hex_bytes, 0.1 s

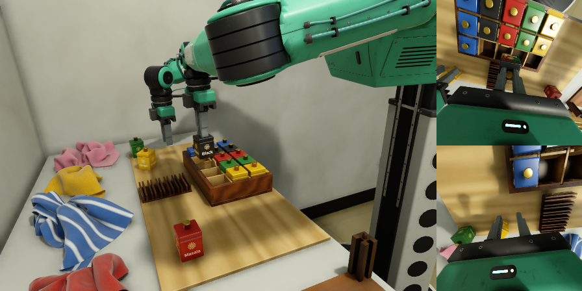R -191 313 907, 1 100 0, 42 0 -91, 32. L -59 248 770, 0 100 -1, 44 -1 -90, 15. Base. Camera 1187, -2 35 93, 100 6 0

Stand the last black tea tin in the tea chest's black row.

78D6E58027F880B7E5B5C8217218017FE7F3846FFF800800800
